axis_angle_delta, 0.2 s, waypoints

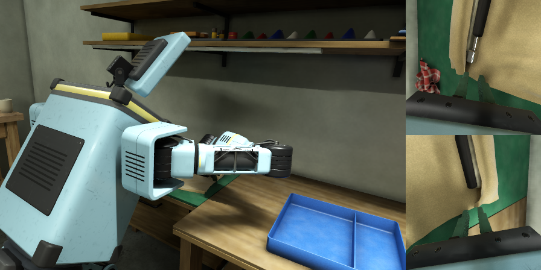R 507 -185 31, 55 7 -83, 83 6 55, 20. L 488 50 32, 55 1 -83, -83 -5 -55, 22. Base. Camera -428 -712 513, 81 53 -27, 56 -83 5

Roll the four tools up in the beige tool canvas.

right position: -0.8 0.0 0.2; rotation: 0.17 0.97 0.16 0.1
left position: -0.7 0.0 0.3; rotation: 0.83 -0.52 -0.19 0.1
base: 0.0 0.0 0.0
